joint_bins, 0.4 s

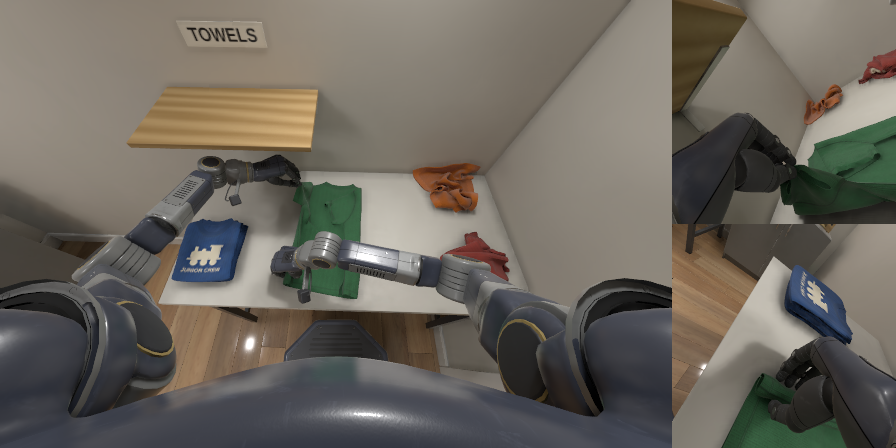R joints 14 34 -91 88 37 -48 -5, 310 146 20, 0 3 -100, 19 98 3, 24, tips 15 27 124, 21 66 125, 4 66 125, -12 67 121, -28 68 110. L joints 46 55 -81 54 134 -61 -96, 575 127 136, 18 -56 -81, -24 77 -59, 0, tips 15 -40 125, 21 -52 126, 4 -47 126, -12 -47 122, -28 -49 109. Torso joints 630. Base. Head 0 60. Camera 100 1 695, 50 0 -87, 0 -100 0

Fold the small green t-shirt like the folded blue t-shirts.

124 129 131 126 128 128 129 35 128 132 128 128 124 128 128 124 128 128 124 128 128 122 128 128 128 128 128 128 128 128 0 128 128 128 128 128 128 128 128 128 128 128 128 128 128 128 128 128 128 128 128 128
